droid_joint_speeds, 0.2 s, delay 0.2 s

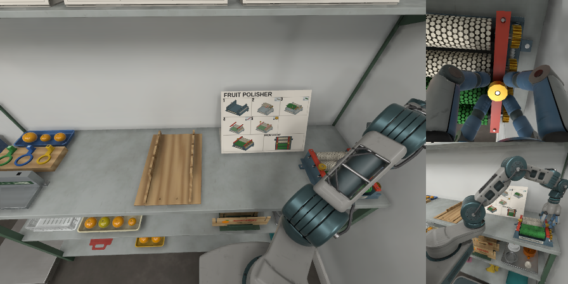R joints 38 20 39 75 0 66 75, 442 -501 93, 0 0 -100, -68 -74 0, 34, tips 0 -27 156, 26 0 156, 0 26 157, -26 0 157. Torso joints 587. Base. Camera 20 159 719, 68 -4 -73, -5 -100 0

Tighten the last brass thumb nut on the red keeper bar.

[0.22, -0.28, -0.05, 0.08, -0.01, -0.03, -1.97, 0.73, 0.000, -0.007, 0.004, 0.000, 0.000, 0.000, 0.000, -0.007, 0.003, 0.000, 0.000, 0.000, 0.000, 0.000, 0.000, 0.00]
